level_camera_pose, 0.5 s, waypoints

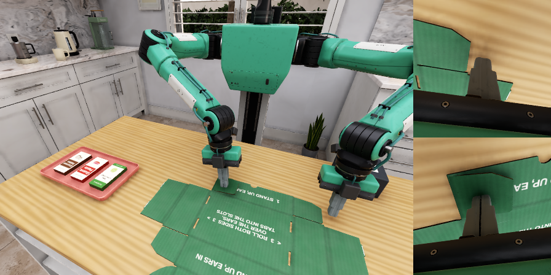R 56 450 445, 11 97 -20, 93 -17 -33, 0. L 338 442 334, -5 99 -13, 93 0 -37, 0. Base. Camera 471, 0 53 85, 100 0 0
R514613361511597480593483467000 L584611334495599487593500463000 B500500500

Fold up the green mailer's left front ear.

R514613361511597481593483467005 L585615333495599487593500463000
